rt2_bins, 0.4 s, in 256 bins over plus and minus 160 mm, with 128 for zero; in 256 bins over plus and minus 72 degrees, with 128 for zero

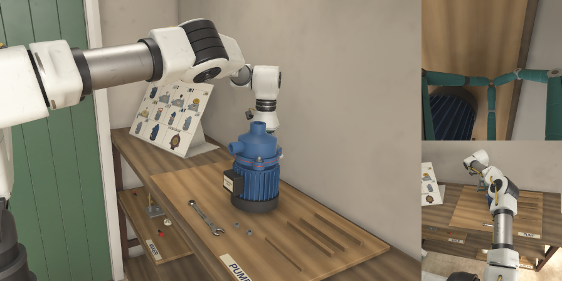R 722 55 39, 0 -1 -100, 91 -41 0, 9, tips 0 -12 166, 10 5 167, -9 5 167. Camera 176 -742 460, 40 86 -31, 91 -42 1

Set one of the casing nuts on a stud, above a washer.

0 124 123 210 128 128 116 255 128 128 128 128 128 128 128 128 128
